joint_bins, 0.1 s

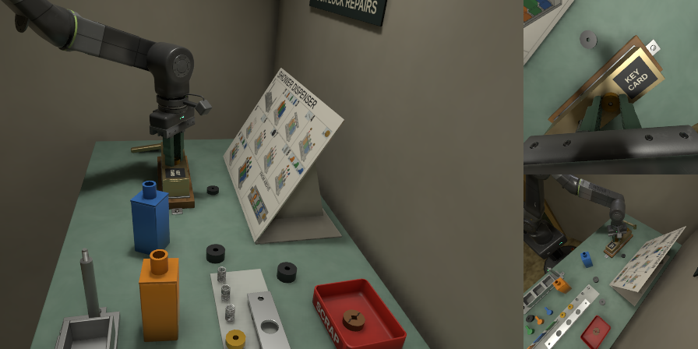R joints -34 46 63 0 70 73, 593 282 84, 0 0 -100, -63 -78 0, 25. Torso joints 409. Camera 551 -613 498, 25 86 -45, 97 -24 8

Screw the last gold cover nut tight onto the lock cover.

128 128 128 128 128 169 0 128
